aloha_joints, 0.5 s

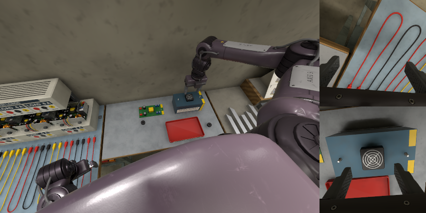R joints 89 66 -105 91 -74 -1 -51, 469 -394 180, 0 0 -100, -24 -97 0, 70. L joints -40 12 2 137 12 -92 5, 279 289 132, 10 15 -98, -18 97 13, 110. Torso joints 869. Base. Camera 118 -28 746, 49 -21 -85, -39 -92 0
[-0.698, 0.201, 0.030, 2.397, 0.204, -1.605, 0.087, 1.00, 1.559, 1.155, -1.836, 1.588, -1.294, -0.012, -0.892, 0.64, 0.869, 0.000, 0.000, 0.000]

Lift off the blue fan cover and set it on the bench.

[-0.697, 0.200, 0.030, 2.396, 0.203, -1.605, 0.087, 1.00, 1.541, 1.147, -1.842, 1.577, -1.270, -0.018, -0.896, 0.64, 0.869, 0.000, 0.000, 0.000]
